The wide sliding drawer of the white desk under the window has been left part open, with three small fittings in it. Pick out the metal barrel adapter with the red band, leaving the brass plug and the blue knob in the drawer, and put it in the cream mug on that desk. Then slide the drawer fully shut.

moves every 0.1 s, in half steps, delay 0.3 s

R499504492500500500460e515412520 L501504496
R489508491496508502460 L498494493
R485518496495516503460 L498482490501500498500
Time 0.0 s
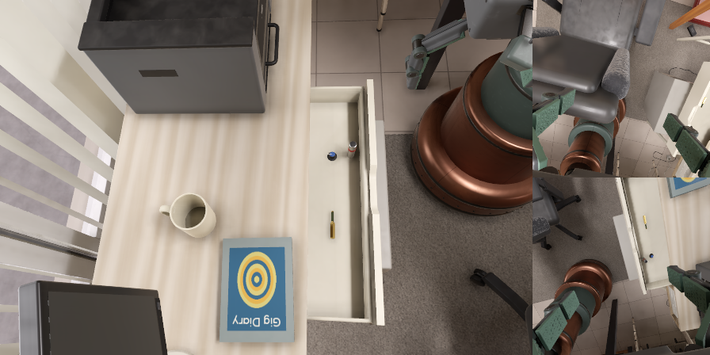C570 R559623327500600502400500503138e522537400 L654620285500600500400500504138e739564305

R485532506495528506460 L496462486501500496500
R481540510492536509460 L494448482502500494500e488444490
R477544512491540511460 L494434476504500493500e486420489
R476546514490542510460 L496426473504498493500e483410489
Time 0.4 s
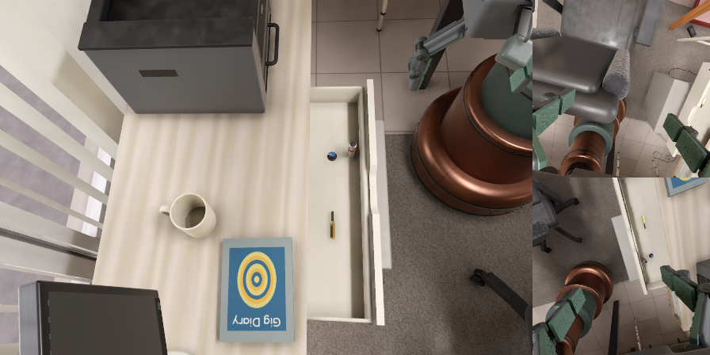C570 R557625328499600500400499509118e523535400 L654618285500600500400500504138e740563305

R476548514490542510460 L498424475502498491500e481404492
R476548514490544510461 L496424476502498491500e483402496
R476548514490544512500 L495424475502500491500e480408499
R476548514490544512500 L493424474504500493500e479404503
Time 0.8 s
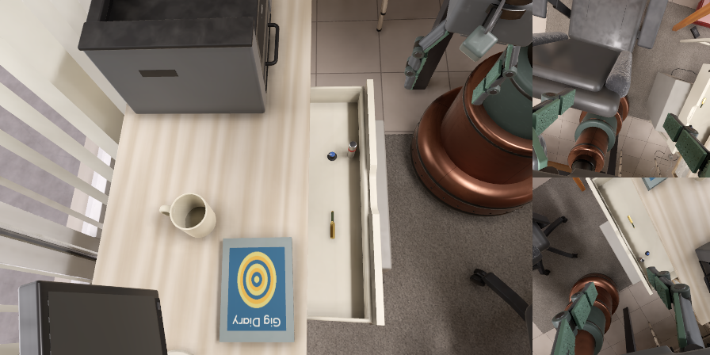C570 R554632332493600496405495532082e523533403 L653606281505600501400505504138e736553303

R476546514490542512500 L493424474504500493500e478402508
R474548515490542512500 L493426474504498493500e479394513
R474548515491544511500 L494430476504498493500e479404516
R474548515491544511500 L494434476504498493500e478414518
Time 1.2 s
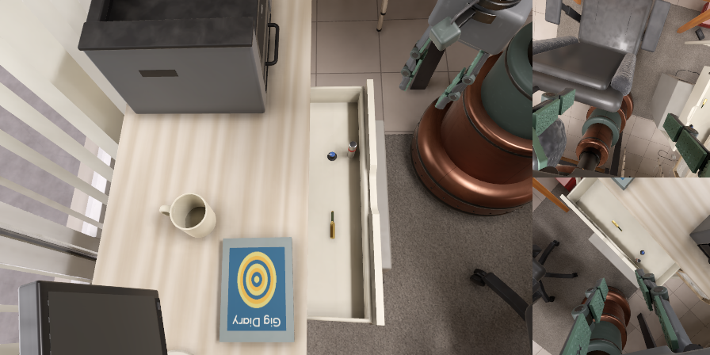C570 R549641336485599493419492559048e522535405 L653591277510599503401510504138e729534303

R472546515491544511500 L494440476502500494500e482420519
R473546520490544512500 L494448476502500494500e488428521
R475546518490544512500 L495454481501500496500
R478546521490544512500 L496460483501500496500e494446516
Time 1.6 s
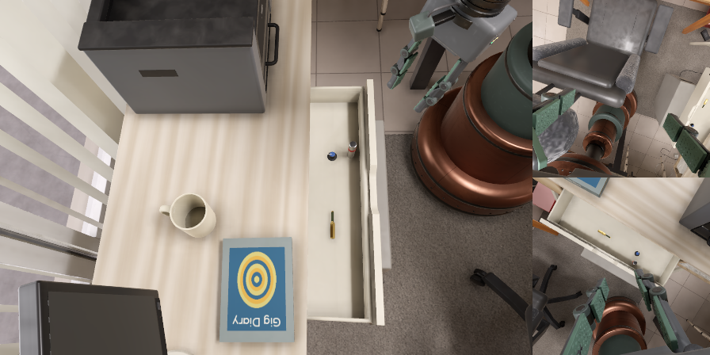C570 R546647340478597493435491576048e522539406 L652580275514599505401514503138e723524305

R476546519491542511500 L496470483e503452513
R475546521491542511500 L496484486
R475546521491542511500
R476548522491544511500
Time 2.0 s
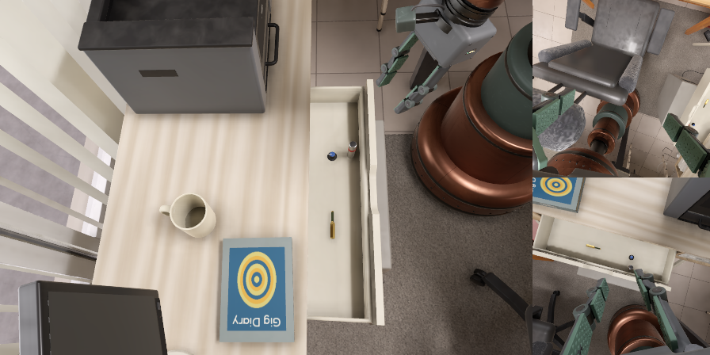C570 R542655344471595495458492590048e522548409 L652572273517598505401517503138e718517308

R478544518491542511500
R479540516492538509500
R481536513492532509500
R484530513494526508500
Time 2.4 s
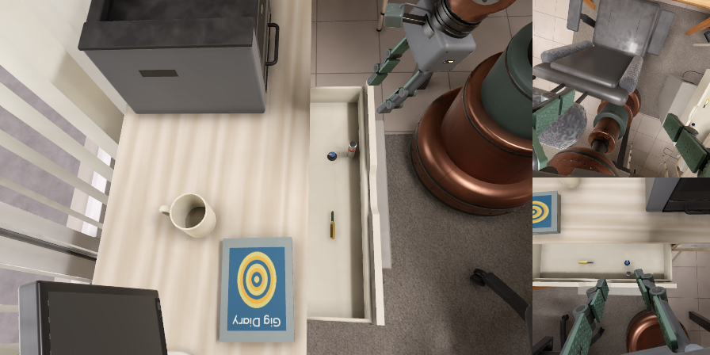C570 R538662349464593498482495598048e522557411 L652571272518598505402517503138e716515309

R490522510496518505500
R495514503497510503500
hold
hold
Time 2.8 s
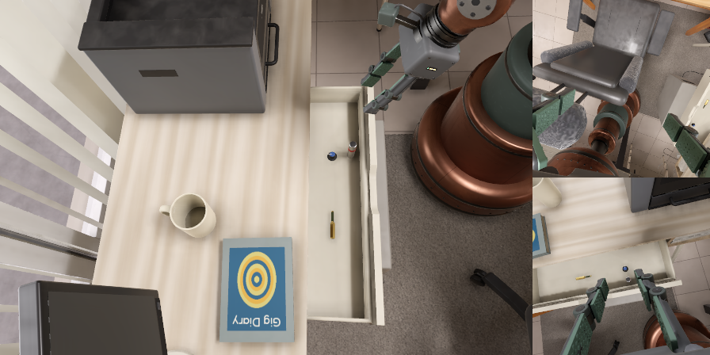C570 R535668352460592501501499600048e523565413 L652571272517598505402517503138e716515309

hold
hold
hold
L496502492
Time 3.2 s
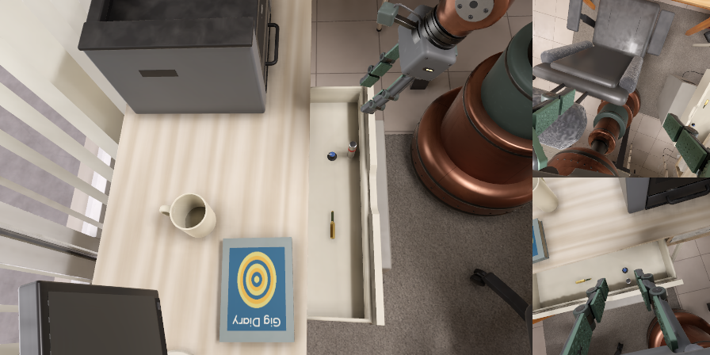C570 R534669352459591502504500600048e524567414 L652571272517598505402517503138e716515309

R498506493 L495504488
hold
hold
hold
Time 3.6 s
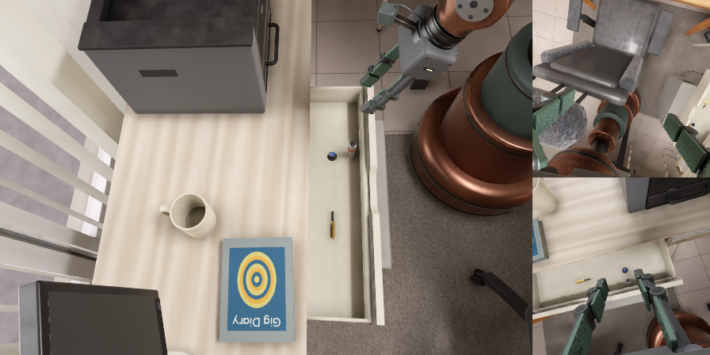C570 R534669352459591502504500600048e524567414 L652571272517598505402517503138e716515309

hold
R500504497 L498504493
R500512497e500492528 L498510493e525500498
R500526497e502516538 L496524492e526526493
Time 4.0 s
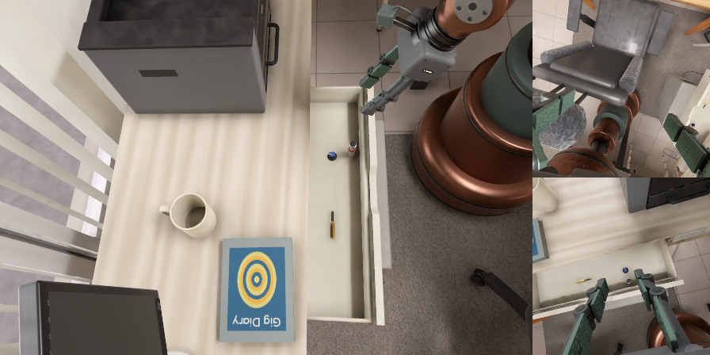C570 R534669352459591502504500600048e524567414 L652571271518598505402517503138e715515309

R500542497e504542545 L496540492e525552489
R497554497e506556546 L496554492e525568489
R498568496502500501500e510572547 L496566492e524576486
R498572499e513574547 L498572493e524576486
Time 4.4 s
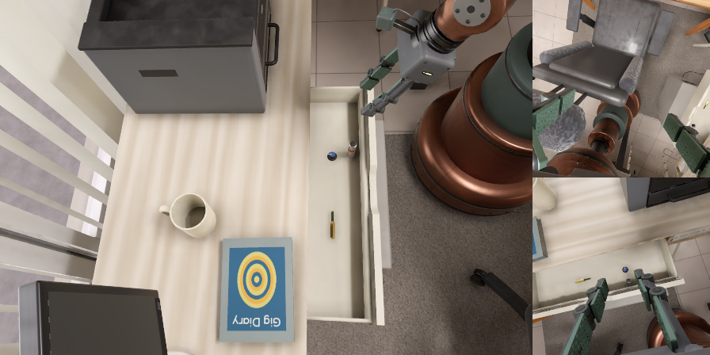C570 R535671352459591502504500600048e524570415 L652573271517598505402517503138e716518309

R500566497e510566545 L498566493e523568488
R500562497e510560545 L498562493e522564489
R500556497e507552542 L497554495e519556493
R500556497e508556543 L497556495e518558491
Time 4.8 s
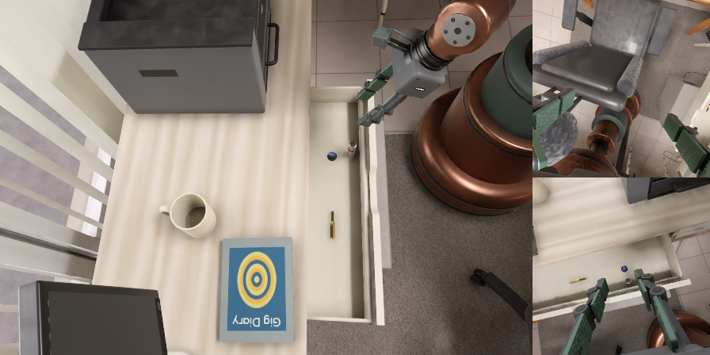C570 R534682352459591502504499600048e527586419 L652584271517598505402517503138e716533307

R498558499e511560546 L497558495e519562490
R500560497e514564546 L497560495e517564488
R500558497e516564547 L498556493e516562490
R500556497e517566548 L497554495e516556490
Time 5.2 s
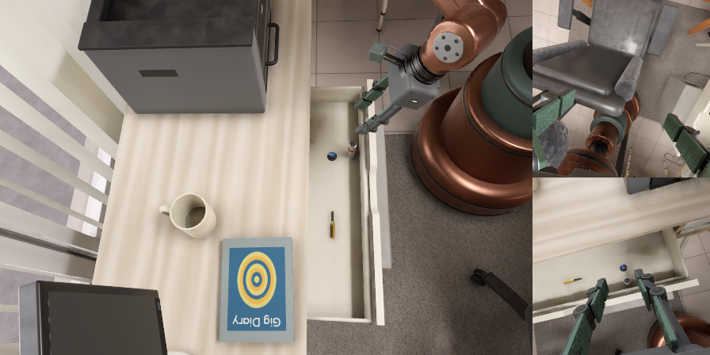C570 R534691352459591502504499600048e529600422 L652594271517598505402517503138e717546305

R501554498e522572552 L497552495e518552491
R500548497e526576553 L497548495e518544491
R500536497e531574557 L497536495e516532493
R500522497e533560554 L498520496
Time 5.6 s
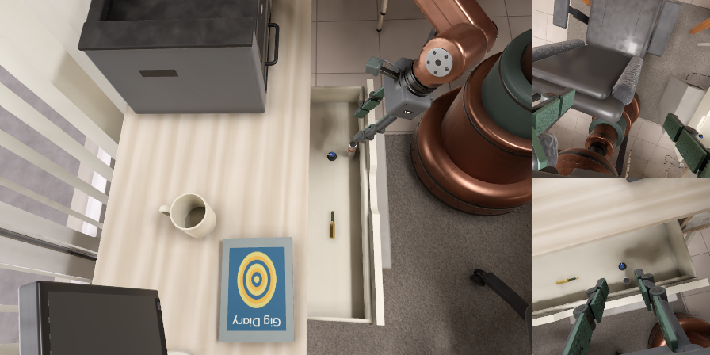C570 R534701352459591502504499600048e532615425 L652603271517598505402517503138e717559304

Re526532547
hold
hold
hold
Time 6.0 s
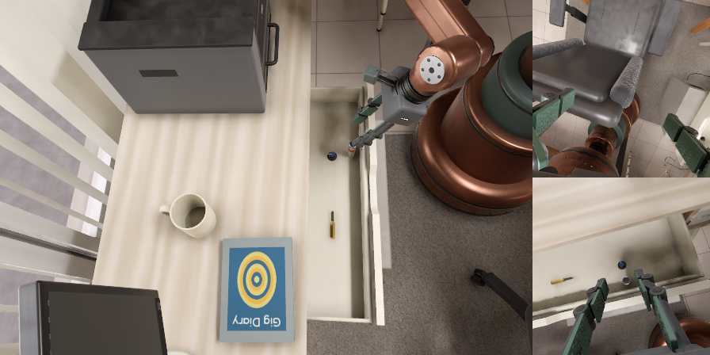C570 R534706351459591502504499600048e536630429 L652608271517598505402517503138e717567303

hold
R501526498
R500548500
R499570502
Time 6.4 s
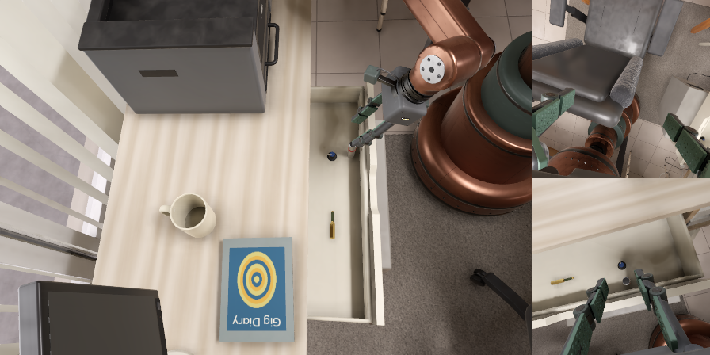C570 R534706352459591502504499600048e538633430 L652608271517598505402517503138e717567302

R497578503
R497576503e517510530
R499568504e515506528
R499556502e511502527
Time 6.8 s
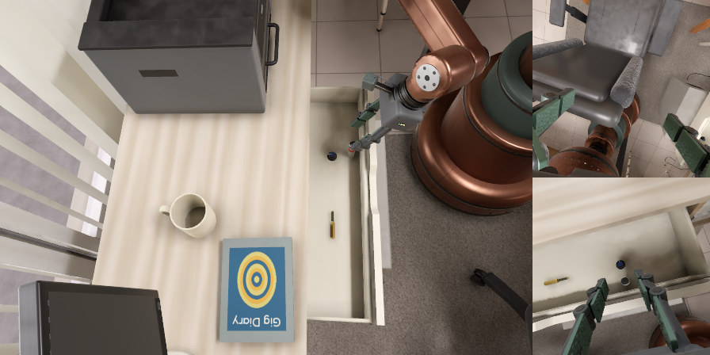C570 R534714352459591503504499600048e540635430 L652608271517598505402517503138e717567302

R500544500e510500529
R500530500
hold
hold
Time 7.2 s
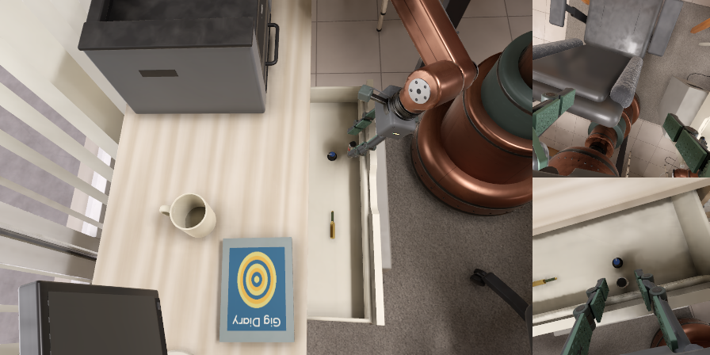C570 R533725353459591503504499600048e543640430 L652608271517598505402517503138e717567303

hold
R500502497
R500502497500500500464
hold
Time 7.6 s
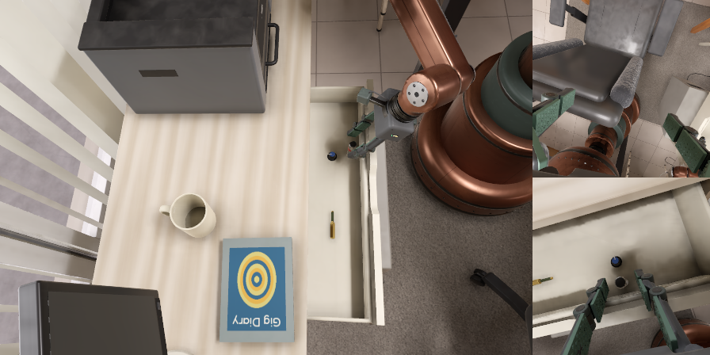C570 R534727353459591502504499600048e544641430 L652608271517598505402517503138e717567302

hold
hold
hold
hold
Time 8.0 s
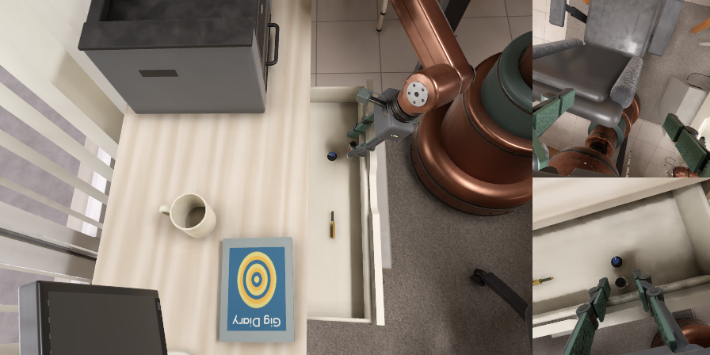C570 R534727353459591502504499600038e544641430 L652608271517598505402517503138e717567302

hold
hold
hold
R500504497500500500490
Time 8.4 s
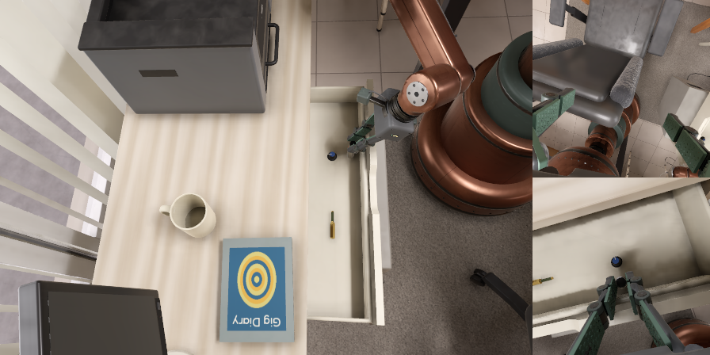C570 R534727353459591502504499600018e544641430 L652608271517598505402517503138e717567302

hold
hold
hold
hold
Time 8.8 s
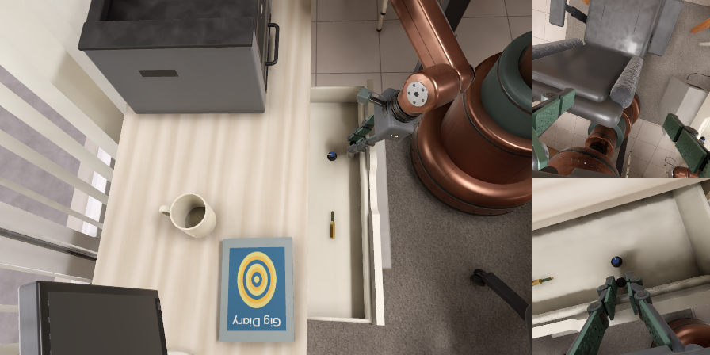C570 R533727353459591502504499600018e544641430 L652608271517598505402517503138e717567302

R501476498
R501444498
R500404497e472440537
R501386498e466430534
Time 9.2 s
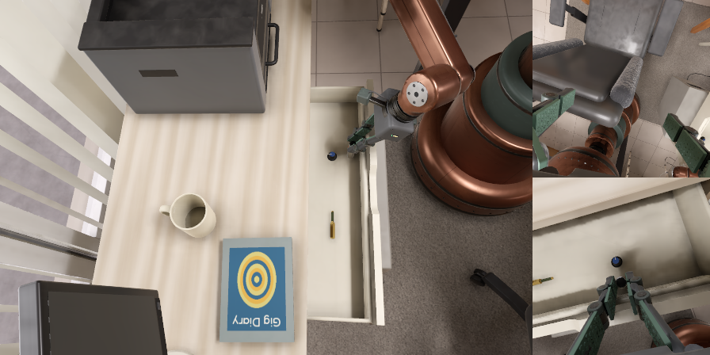C570 R533727353459591502504499600017e544641430 L652608271517598505402517503138e717567302

R499372494e465426533
R498372493e467428530
R490372484502498501500e470428524
R478376474502494501500e470428517
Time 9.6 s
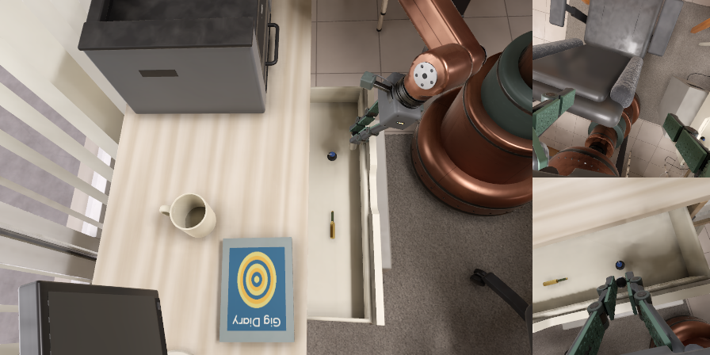C570 R533708353459591502504500600017e538632432 L652608271517598505402517503138e717567303

R458388457500490503500e471428510
R442404442500486503500
R426428426499480504500
R417446415501478506500
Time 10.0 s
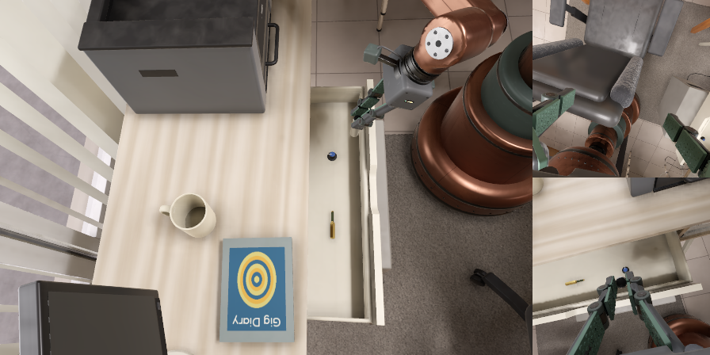C570 R531688350459591501502500600017e534624431 L652608271517598505402517503138e717567303

R407464412499474507500
R403472410496474507500
R398482416496474507500e490466502
R393486422496474507500e491464505
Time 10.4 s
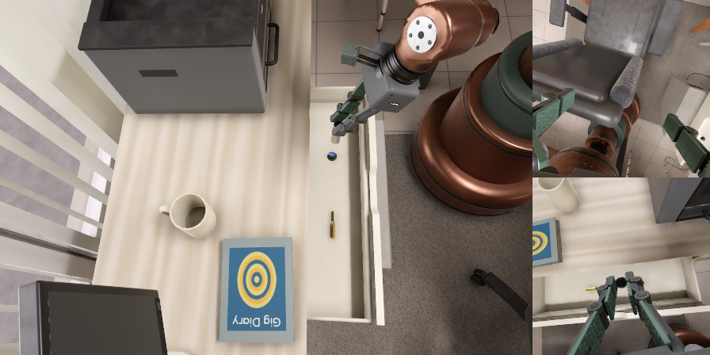C570 R518674338457590496490499600017e528615424 L652608271517598505402517503138e717567302

R386492431498474506500
R382496439496474505500
R377500448496474505500
R375504453498476506500
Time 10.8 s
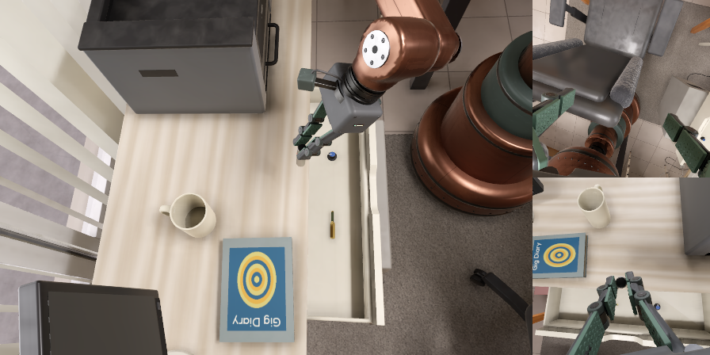C570 R500670325454588489475500597017e525609417 L652608271517598505402517503138e717567302

R372508457498478506500
R374510455498480506500
R375512451498480506500
R379512449498482506500
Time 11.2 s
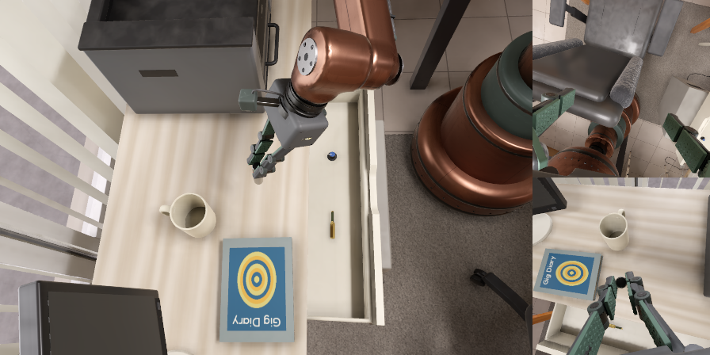C570 R475669316455587480460500592017e524606411 L652608271517598505402517503138e717567302

R389514449499486504500
R402514452499490504500
R418514458499492504500
R434514466
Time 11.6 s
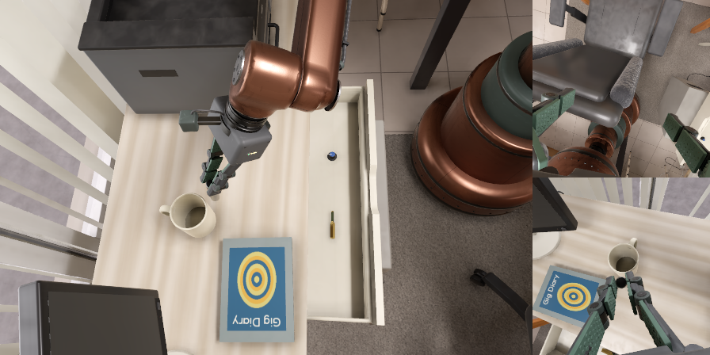C570 R457669309455586475451500587017e524607403 L652608271517598505402517503138e717567302

R458514478
R479512488
hold
R495508496500500500500
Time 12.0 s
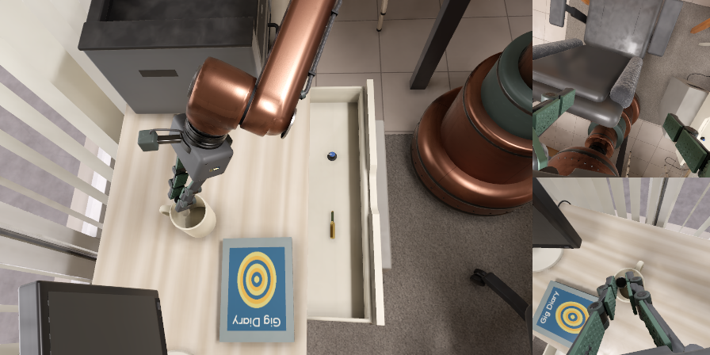C570 R443670302455585472446499584017e526610389 L652608271517598505402517503138e717567302

hold
hold
R496532499
R494558501
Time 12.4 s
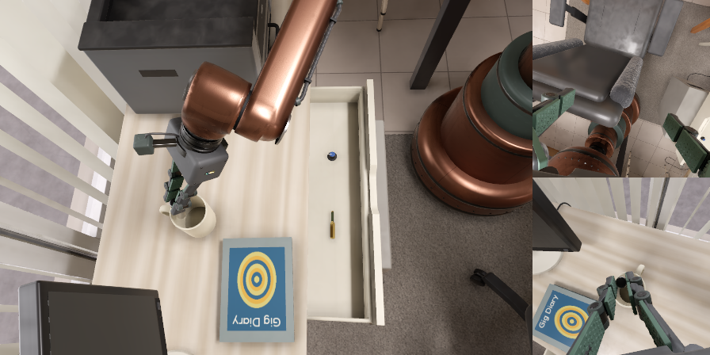C570 R442671302455585472446499584017e527611385 L652608271517598505402517503138e717567302

R495586503
R493594502
R493592502
R494580498
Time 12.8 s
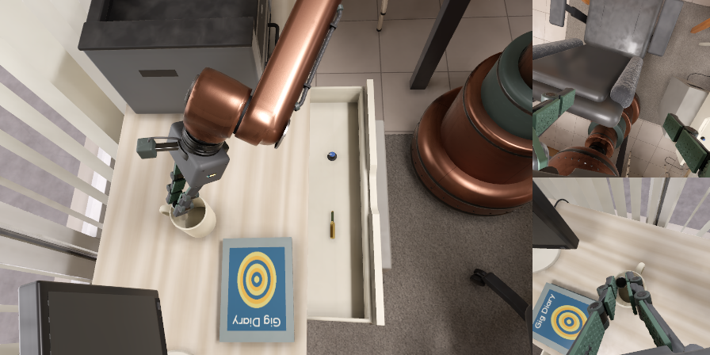C570 R442676302455585472446499584017e527613385 L652608271517598505402517503138e717567302

R494564498
R495548496
R494532498
hold
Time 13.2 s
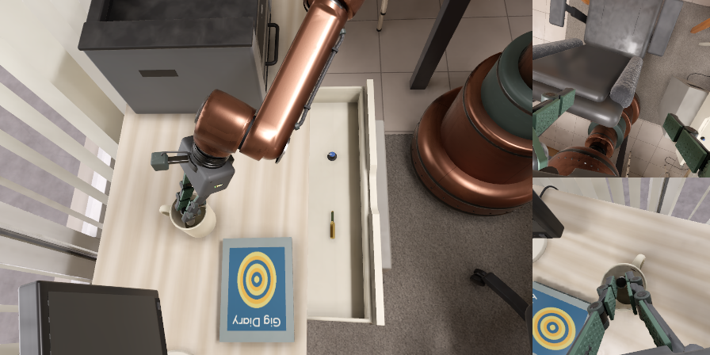C570 R441691302455585472446500584017e532621380 L652608271517598505402517503138e717567302

R495508496
hold
hold
hold
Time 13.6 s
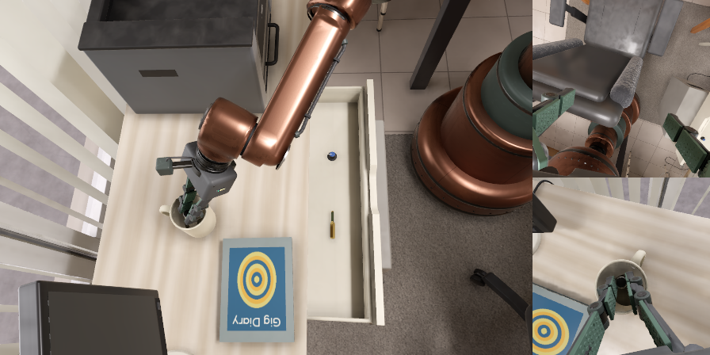C570 R441695303455585472446499584017e533623379 L652608271517598505402517503138e717567302

hold
hold
hold
R494504498500500500510
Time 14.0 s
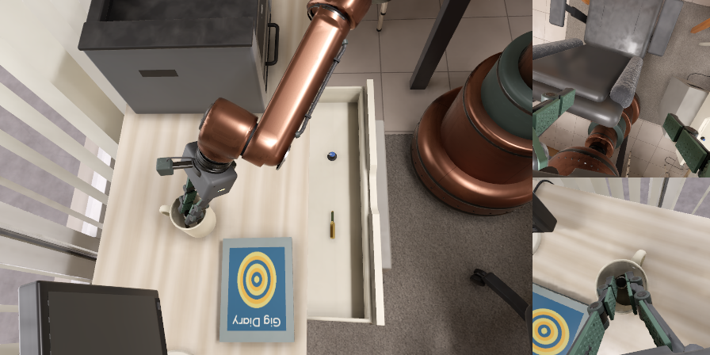C570 R441695302455585472446499584017e533623379 L652608271517598505402517503138e717567302

R494504498500500500508
hold
hold
hold
